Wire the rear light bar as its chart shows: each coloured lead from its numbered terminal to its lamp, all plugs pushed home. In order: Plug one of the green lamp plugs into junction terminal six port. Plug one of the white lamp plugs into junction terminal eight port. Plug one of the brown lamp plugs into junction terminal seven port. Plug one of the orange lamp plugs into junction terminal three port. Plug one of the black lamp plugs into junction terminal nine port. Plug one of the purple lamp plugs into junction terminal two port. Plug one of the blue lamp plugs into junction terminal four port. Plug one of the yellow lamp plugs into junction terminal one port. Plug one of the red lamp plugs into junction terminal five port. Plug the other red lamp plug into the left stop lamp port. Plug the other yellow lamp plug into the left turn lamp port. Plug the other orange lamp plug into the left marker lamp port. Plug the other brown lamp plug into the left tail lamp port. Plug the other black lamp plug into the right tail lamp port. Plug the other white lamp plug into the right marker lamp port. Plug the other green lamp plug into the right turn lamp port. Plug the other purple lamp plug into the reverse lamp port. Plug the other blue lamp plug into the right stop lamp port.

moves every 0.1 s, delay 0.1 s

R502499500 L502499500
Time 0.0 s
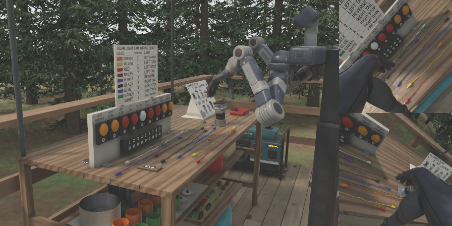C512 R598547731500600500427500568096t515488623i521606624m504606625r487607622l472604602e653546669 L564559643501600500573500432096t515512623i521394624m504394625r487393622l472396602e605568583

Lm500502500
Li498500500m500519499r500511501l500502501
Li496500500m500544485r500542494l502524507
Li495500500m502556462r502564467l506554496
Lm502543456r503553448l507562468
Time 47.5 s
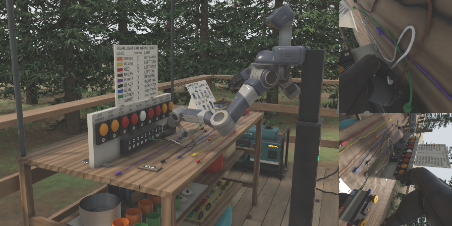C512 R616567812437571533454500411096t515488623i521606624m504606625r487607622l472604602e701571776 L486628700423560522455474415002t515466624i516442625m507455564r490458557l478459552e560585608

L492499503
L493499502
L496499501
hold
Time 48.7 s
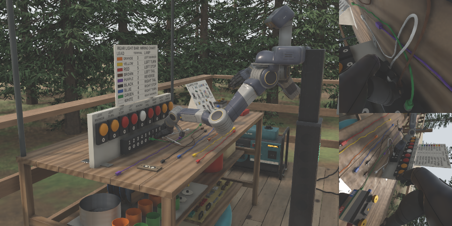C512 R616567812437571533454500411096t515488623i521606624m504606625r487607622l472604602e701571776 L483628701423559522456474414001t515465624i516442625m507455564r490457557l478459552e558584610

L495499500t501480493i503519492m500500499
L495499500t502478491i504522490r500500499
Lt502475490i504524489
L496499500t502472488i505527487
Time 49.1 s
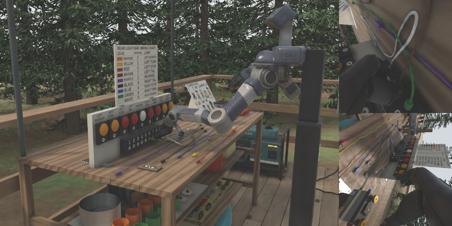C512 R616567812437571533454500411096t515488623i521606624m504606625r487607622l472604602e701571776 L483628701423560522455474414000t516464624i516443625m507455563r490457556l478459551e558583611

Lt503471487i506528486
hold
hold
hold
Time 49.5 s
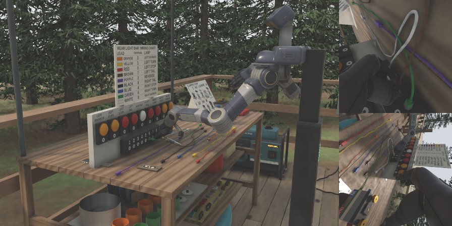C512 R616567812437571533454500411096t515488623i521606624m504606625r487607622l472604602e701571776 L483628701423560522455474414000t516464624i516443625m507455563r490457556l478459551e558583611

L496498501
L495498501
L493498501
L492499501
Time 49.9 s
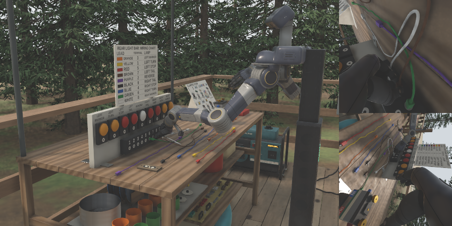C512 R616567812437571533454500411096t515488623i521606624m504606625r487607622l472604602e701571776 L482628702423560522455474414000t516464624i516443625m507455563r490457556l478459551e557583612

L491499501
L490498501
L490498501t500472487
hold
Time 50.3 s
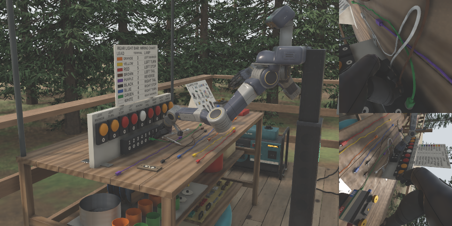C512 R616567812437571533454500411096t515488623i521606624m504606625r487607622l472604602e701571776 L481628702423560522455474414000t517464624i516443625m507455563r490457556l478459551e556583612

hold
L497499499t500485495i503515494
L500500499t501500500i500501500
L501500499t501502500i500499500
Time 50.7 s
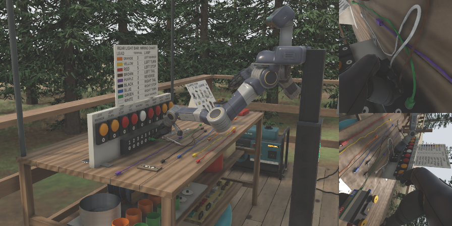C512 R616567812437571533454500411096t515488623i521606624m504606625r487607622l472604602e701571776 L481628702423560522455474414001t517464624i516442625m507455563r490457556l478459551e557583612

L501500499t500502500i499497500
Lt500503500i499496500
Lt499506500i499494500m500500502r500501502l500501501
Lm500501505r500500504l501503503
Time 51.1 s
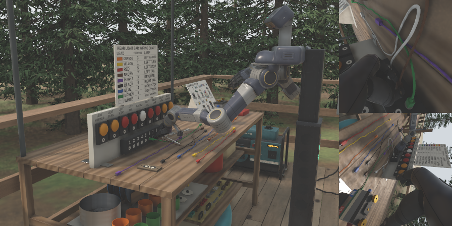C512 R616567812437571533454500411096t515488623i521606624m504606625r487607622l472604602e701571776 L481628702423559522456474414006t517468624i516439625m507455563r490457556l478459551e557583612

Lt499504500i500496500m500501504r500501504l501502505
Lt499501500i500496500m500501507r500502507l501501503
Li500496500m500500504l500500502
L503499499t499500500i499496501m499499504r500501504l500500502
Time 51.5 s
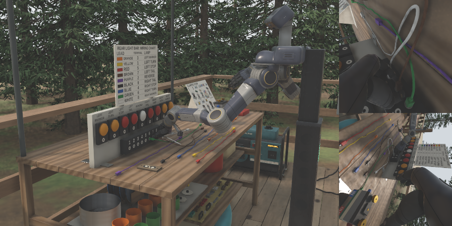C512 R616567812437571533454500411096t515488623i521606624m504606625r487607622l472604602e701571776 L481628702422559522456474414011t516473624i516436625m507457570r490459562l479461555e557583612

L506497498500501500500i499495501m499500502r500500502
L509493497m500500502
L512488494m500500502r500500501l501500502
L515485491502495499500i500501500m500500502e507502486
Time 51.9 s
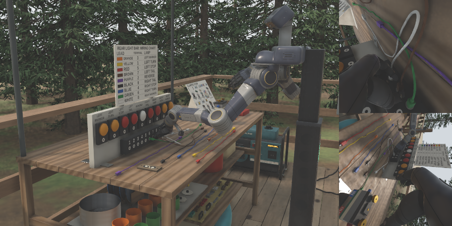C512 R616567812437571533454500411096t515488623i521606624m504606625r487607622l472604602e701571776 L484626701423559523455474415014t515473624i515432626m506456573r490460565l478461557e559584609

L518483491505487497500i500502500
L522483494508482497500l500500501
L527486498509480497500
L530490503510478497500
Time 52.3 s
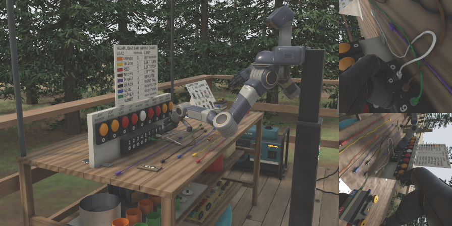C512 R616567812437571533454500411096t515488623i521606624m504606625r487607622l472604602e701571776 L493619698422561512472483405013t515473624i515433626m506457574r490460566l479461559e569591605

L531494507510477498500
L531496510509477498500
L532498511508477498500
L533500512507477498500
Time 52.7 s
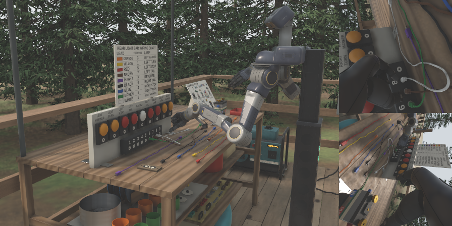C512 R616567812437571533454500411096t515488623i521606624m504606625r487607622l472604602e701571776 L506617701423564495505498400013t515473624i515433626m506457574r490460566l479461559e587605618

L534502513507477498500
L535502514506477498500
L536501515505477498500
L538500516505476497500
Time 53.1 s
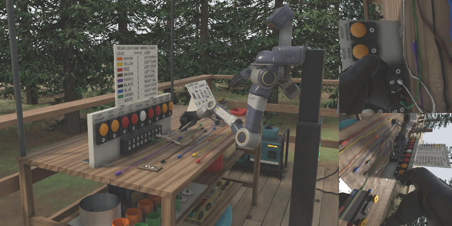C512 R616567812437571533454500411096t515488623i521606624m504606625r487607622l472604602e701571776 L522618706431568476539506408013t515473624i515433626m506457574r490460566l479461559e592608627

L540500517505476496500
L542501518504477495500
L544501518503477494500
L545500518502478493500
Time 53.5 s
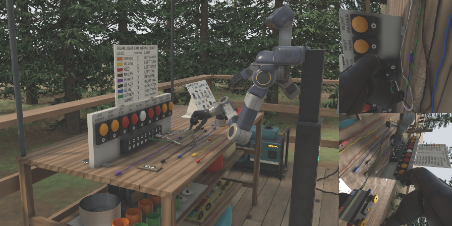C512 R616567812437571533454500411096t515488623i521606624m504606625r487607622l472604602e701571776 L542619714450575457572508431013t515473624i515433626m506457574r490460566l479461559e583604643

L544500518502480492500
L537500515502483492500
L529500510502487493500
L518500505501492495500
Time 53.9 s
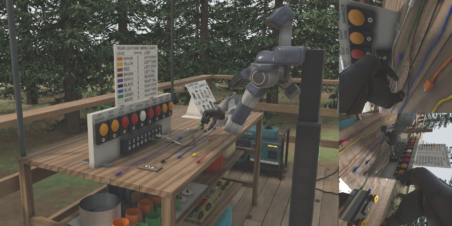C512 R616567812437571533454500411096t515488623i521606624m504606625r487607622l472604602e701571776 L560619721470580449587501452013t515473624i515433626m506457574r490460566l479461559e583598661

L508500502
hold
hold
hold
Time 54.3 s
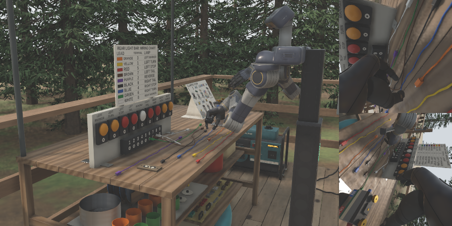C512 R616567812437571533454500411096t515488623i521606624m504606625r487607622l472604602e701571776 L562619722473581448589499454013t515473624i515433626m506457574r490460566l479461559e584597663

hold
hold
L499499498
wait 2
L500500499
hold
L500501499499500501500
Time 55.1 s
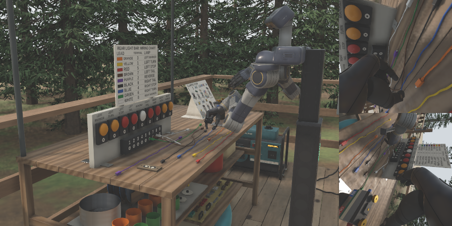C512 R616567812437571533454500411096t515488623i521606624m504606625r487607622l472604602e701571776 L561619722473581448589499454013t515473624i515433626m506457574r490460566l479461559e584597662

L500509500494499503500
L500519500489499506500
L500523501486499508500
L500522501487498508500
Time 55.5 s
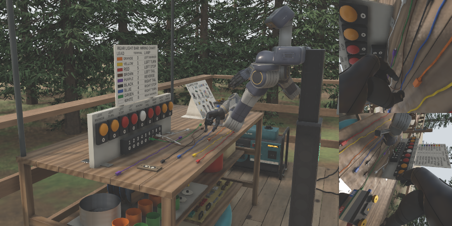C512 R616567812437571533454500411096t515488623i521606624m504606625r487607622l472604602e701571776 L561626722468570436589500455013t515473624i515433626m506457574r490460566l479461559e585596667

L500522500491499505500
L500521499495500503500t500497500i500504500
L500517498498500501500t500496499i500505499
L500513498t500497500i500504500
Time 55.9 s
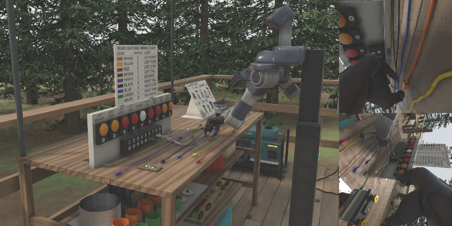C512 R616567812437571533454500411096t515488623i521606624m504606625r487607622l472604602e701571776 L560634722465561429590500456011t515471624i515435626m506457574r490460566l479461559e588595670

Lt500497499i500505499
L500502499t500493498i501508497m500500497r500500498l500499498
Lt500500501i500499500m500500501r500501500l500500501
Lt500499501i500502501m500500501
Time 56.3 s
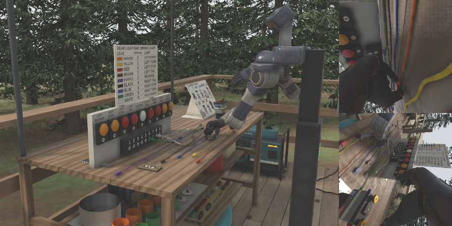C512 R616567812437571533454500411096t515488623i521606624m504606625r487607622l472604602e701571776 L560636722465562429590500456003t515467623i516441624m506456573r490460565l478461558e588595670

Lt501501500i500499500m500500501r500500501l501500501
Lt501492498i501508498m500500497r500499498l501499498
Lt501486496i502514495r500500497
Lt501490498i501509498m500500497r500500497l501500497
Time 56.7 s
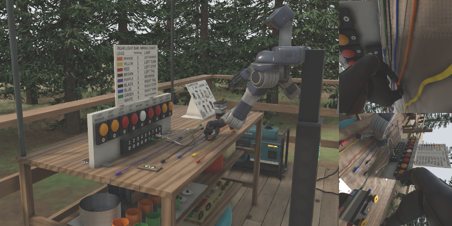C512 R616567812437571533454500411096t515488623i521606624m504606625r487607622l472604602e701571776 L560636722465562429590500456002t515466624i516442624m506456573r490460565l479460558e588595670

L501500498t501491497i502510497m500500497r500500497l500500498
Lt502489497i502511496m500500497r500500497l500500498
Lt501488496i502513495m500500497r500500497l500500498
Lm500500497r500500497l501499498
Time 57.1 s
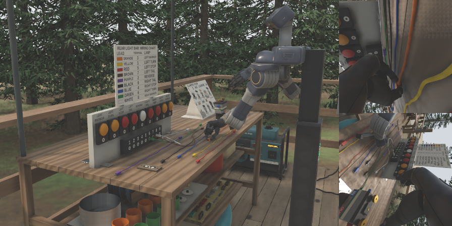C512 R616567812437571533454500411096t515488623i521606624m504606625r487607622l472604602e701571776 L560636722465562429590500456001t515465624i516442625m506456569r490460561l479460556e588595670

L500494498m500500497l501499498
L501484498t502488496m500500497r500499497l500499498
L498472497502504498500t501492498i501508498m500500497l500500498
L495462494506511495500t501496499i501505499m500500497l500500498e483504479
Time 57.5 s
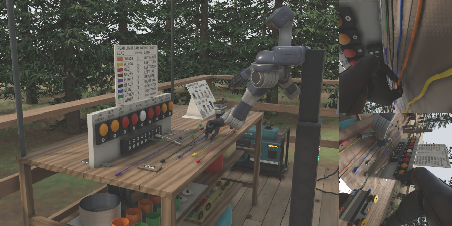C512 R616567812437571533454500411096t515488623i521606624m504606625r487607622l472604602e701571776 L560630722464563431589500454001t515465624i516442625m506456565r490459558l479459553e586595668

L485464485508516492500t501495499m500499498r499498499l500499499
L470476473508519490500t501493498i501508497
L459487465508521489500t501491498i501509497
L455494462507522489500t501490497i502510496r500499499
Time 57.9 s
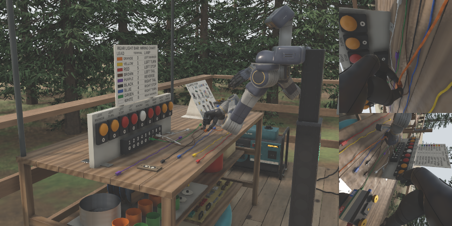C512 R616567812437571533454500411096t515488623i521606624m504606625r487607622l472604602e701571776 L550620715459575448575495434002t515466624i516442625m507455563r490458557l478458552e582602646

L453497461504522490500t501488496i502511496l500500499
L452497461502523491500t501487495i502513495
L450498461500523493500m500500499
L450499460498524495500
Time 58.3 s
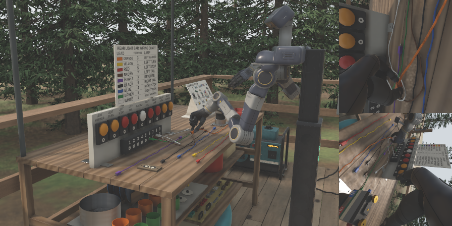C512 R616567812437571533454500411096t515488623i521606624m504606625r487607622l472604602e701571776 L527619697456584468544489411002t515465624i516443625m507455563r490457556l478458551e590607629

L450500460496524498500t502488496e488495480
L451500461495525502500e483493479
L454500462495525505500e483491479
L456500463496524507500
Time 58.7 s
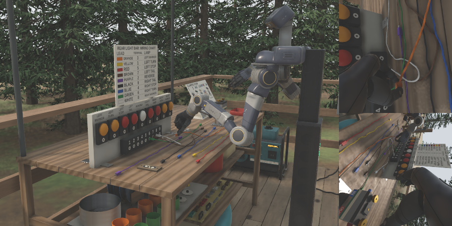C512 R616567812437571533454500411096t515488623i521606624m504606625r487607622l472604602e701571776 L505619681446582481509483402002t515465624i516443625m507455563r490457556l478458551e584604620

L458501464496524509500
L460502466497524511500
L461505469499523512500
L461510473500523513500t501490497i502510496
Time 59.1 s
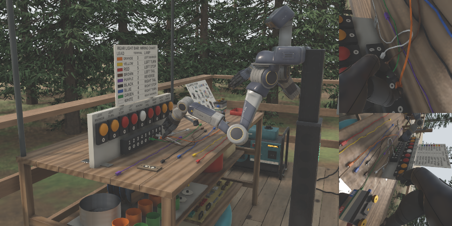C512 R616567812437571533454500411096t515488623i521606624m504606625r487607622l472604602e701571776 L486620668430572500478478405002t515465624i516443625m507455563r490457556l478458551e577599612

L463514479501522512500t500494499i501506498
L469518488502519511500t500495499m500500501
L476517497502513508500r500500501l501500501
L483511502500506504500i501505499
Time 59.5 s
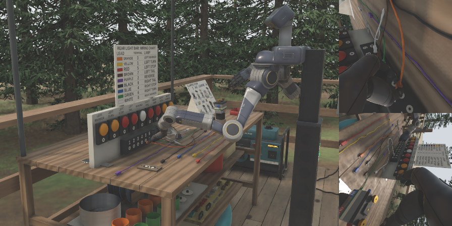C512 R616567812437571533454500411096t515488623i521606624m504606625r487607622l472604602e701571776 L473626663423561520458475413003t515466624i516442625m507455563r490457556l478458551e570594610

L489504504m500500501
hold
Lm500500501r500500501l500501501
hold
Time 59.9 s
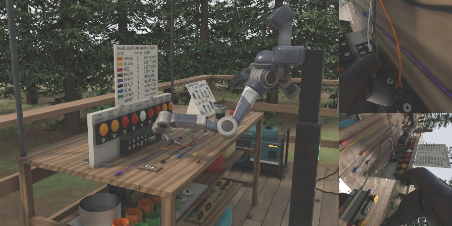C512 R616567812437571533454500411096t515488623i521606624m504606625r487607622l472604602e701571776 L468628664423559522456474414003t515466624i516442625m507455564r490457557l478458552e567592611

L501500499
L499500500
L497500502501501500500
L495500503
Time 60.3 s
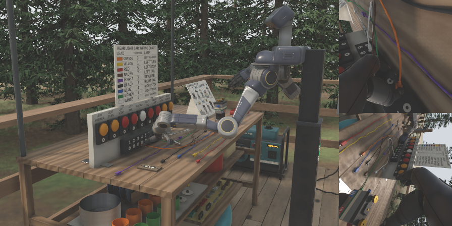C512 R616567812437571533454500411096t515488623i521606624m504606625r487607622l472604602e701571776 L468628664423559522456474414003t515466624i516442625m507455564r490457558l478459553e566592611

L494499503
L495499502
L498499501
hold
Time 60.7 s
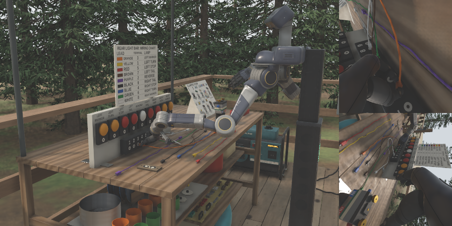C512 R616567812437571533454500411096t515488623i521606624m504606625r487607622l472604602e701571776 L465628666423559523455475414003t515466624i516442625m507455564r490457558l478459553e564590612

hold
hold
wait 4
Lt501494498i501508497m500501501
L500499500t501489497i501512496
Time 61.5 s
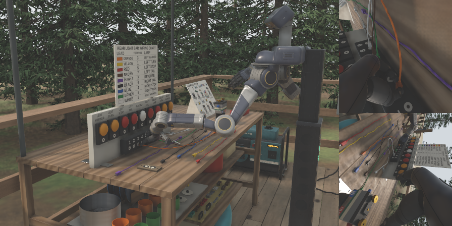C512 R616567812437571533454500411096t515488623i521606624m504606625r487607622l472604602e701571776 L465628666423559523455475414002t515466624i516442625m507455564r490457558l478459553e564590612

L498499500t502488496i502513495m500500499r500500499l500499499
L497499500t501487496i502513495
L496499500t501486495i503515494r500500498
L496499500t501483494i503518493
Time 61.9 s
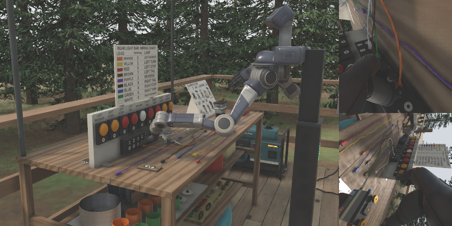C512 R616567812437571533454500411096t515488623i521606624m504606625r487607622l472604602e701571776 L465628666423560523455475414001t516465624i516443625m507455564r490457557l478458552e563589613

Lt501480492i503520491m500500499
Lt502477491i504523489l501500499
Lt502475489i504526487r500499500
L498499500t502472488i504529485
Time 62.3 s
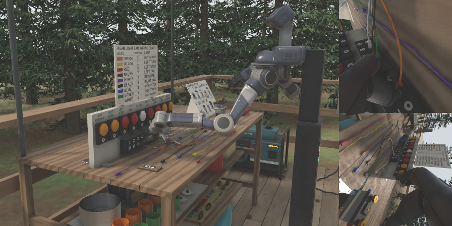C512 R616567812437571533454500411096t515488623i521606624m504606625r487607622l472604602e701571776 L464628666423560523455475414001t516465624i516443625m507455563r490457556l478458551e563589613

Li506528486
hold
L497498499
L496498500
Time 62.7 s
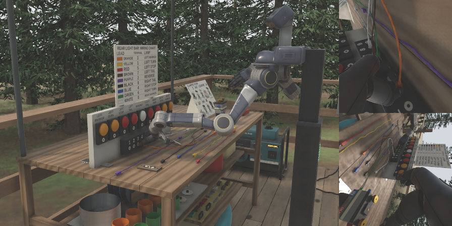C512 R616567812437571533454500411096t515488623i521606624m504606625r487607622l472604602e701571776 L464628666423560523455475414000t516464624i516443625m507455563r490457556l478458551e562589613

L495498501
L494498501
L493498501
L492499501
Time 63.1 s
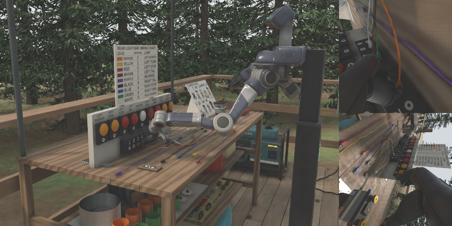C512 R616567812437571533454500411096t515488623i521606624m504606625r487607622l472604602e701571776 L464627666423560523455475414000t516464624i516443625m507455563r490457556l478458551e561588614

L491498501
hold
hold
hold
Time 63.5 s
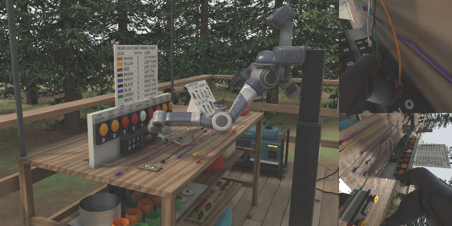C512 R616567812437571533454500411096t515488623i521606624m504606625r487607622l472604602e701571776 L463628667424560523454475415000t517464624i516443625m507455563r490457556l478458551e560587614

L498499499t501476490i505525488
L502500499t500490497i502511496
L502500499t500501500i500499500
Lt501502500i500498500
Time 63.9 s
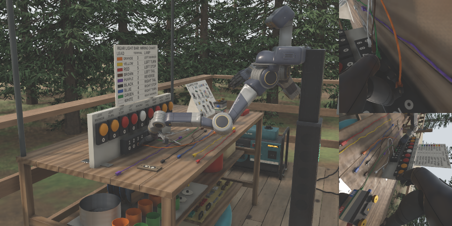C512 R616567812437571533454500411096t515488623i521606624m504606625r487607622l472604602e701571776 L463628667423559523455475414002t516466624i516443625m507455563r490457556l478458551e562588614

Lt501502500i500497500
Lt500503500i499496500
L502500499t499505500i499494500m500501504r500502503l500501503
Lr500501503
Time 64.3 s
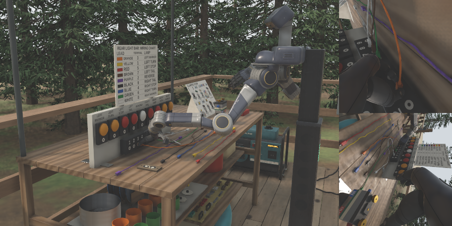C512 R616567812437571533454500411096t515488623i521606624m504606625r487607622l472604602e701571776 L463628667423559523455475414007t517469624i516439625m507455563r490457556l478458551e562589614

Lt499503500i500496500m500501508r500502506l501502506
Ll500501504
Ll500501502
L501498499m499499503r500500502l500500502
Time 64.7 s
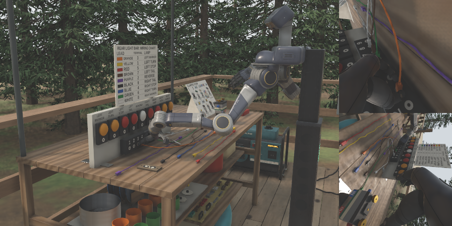C512 R616567812437571533454500411096t515488623i521606624m504606625r487607622l472604602e701571776 L463628667423559523455475414012t516472624i515434625m507457571r490459562l478460557e562589614

L503497498499499500500m499500502r500500502
L507493495m500500502
L512488493m500500502r500500502l500500502
L515484491503496498500
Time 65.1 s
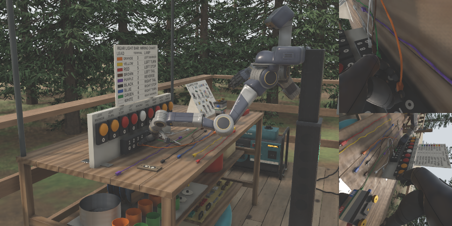C512 R616567812437571533454500411096t515488623i521606624m504606625r487607622l472604602e701571776 L466625665423560522456474414013t516473624i516434625m506457573r490459564l478461558e564590612

L518482491508488495500
L520483489511482494500r500501501e526516493
L520486484512480494500
L518491480512479495500
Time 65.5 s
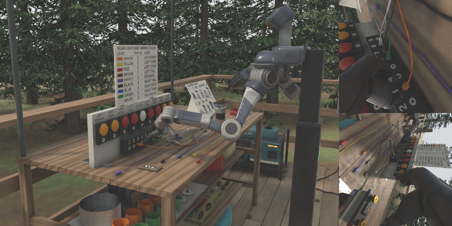C512 R616567812437571533454500411096t515488623i521606624m504606625r487607622l472604602e701571776 L473619661423563514472487405013t516473624i516434625m506457574r490460566l478461559e576597609

L516495479511478496500
L515498478510477496500
L514499478508476497500
L513500479506476497500
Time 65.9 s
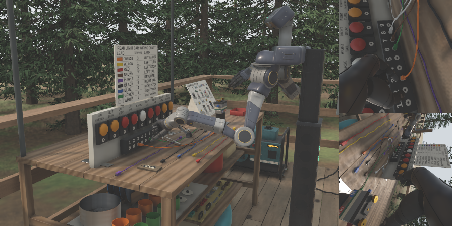C512 R616567812437571533454500411096t515488623i521606624m504606625r487607622l472604602e701571776 L480617651426567498506504400013t516473624i516434625m506457574r490460566l478461560e590605613

L511501480505476497500
L510501481504475497500
L510501482503475496500
L509501482502475495500
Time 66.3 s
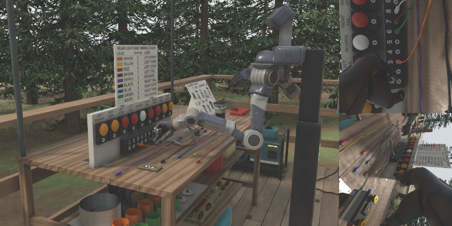C512 R616567812437571533454500411096t515488623i521606624m504606625r487607622l472604602e701571776 L485618640435572474546510412013t516473624i516434625m506457574r490460566l478461560e600608620

L509502482501475495500
L508502482501476494500
L508501482501476494500
L507501482501475493500
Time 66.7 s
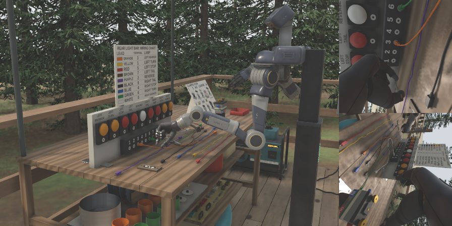C512 R616567812437571533454500411096t515488623i521606624m504606625r487607622l472604602e701571776 L490619632455577455575506434013t516473624i516434625m506457574r490460566l478461560e601609623

L507500482501475493500
L505500486501481495500
L503500493501491497500
L501499498500498499500
